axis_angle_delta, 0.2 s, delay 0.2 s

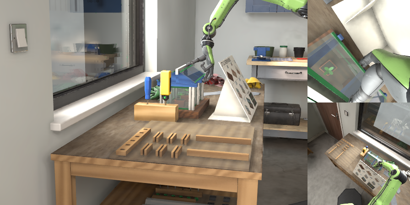R 559 -414 190, 73 -12 -67, -53 51 -67, 96, tips 15 -12 123, 23 105 125, 7 106 125, -10 40 66. Base. Camera 1686 1387 451, -43 -88 -19, -90 44 0

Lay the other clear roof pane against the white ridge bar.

position: -1.1 0.2 1.0; rotation: 0.94 -0.28 0.17 3.9; thumb: 0.1 0.0 0.0; index: 0.0 0.1 0.0; middle: 0.0 0.0 0.0; ring: 0.0 0.0 0.0
base: 0.0 0.0 0.0
